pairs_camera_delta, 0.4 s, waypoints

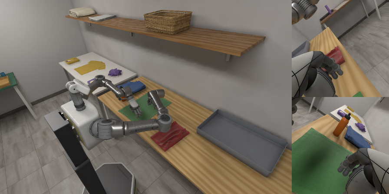R 60 89 1571, 7 79 60, -56 -47 68, 68, tips 12 9 134, 25 93 135, 7 93 135, -12 93 131. L -100 160 1494, 12 82 55, -62 -38 69, 68, tips 12 -9 134, 25 -93 135, 7 -93 135, -12 -93 132. Base. Camera 1131, -9 -81 -58

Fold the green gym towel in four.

R: position x=+16 y=-28 z=+22 rotation rx=+1.6 ry=+11.2 rz=+7.6 grip=+4 thumb thumb_x=+0 thumb_y=-3 thumb_z=+0 index index_x=+0 index_y=+2 index_z=+0 middle middle_x=+0 middle_y=+2 middle_z=+0 ring ring_x=+0 ring_y=+3 ring_z=+0 | L: position x=-15 y=-58 z=+58 rotation rx=-1.9 ry=-14.7 rz=-11.2 grip=+4 thumb thumb_x=+0 thumb_y=+2 thumb_z=+0 index index_x=+0 index_y=-2 index_z=+0 middle middle_x=+0 middle_y=-3 middle_z=+0 ring ring_x=+0 ring_y=-2 ring_z=+0 | base forward=+0 left=+0 turn_left=+0.0
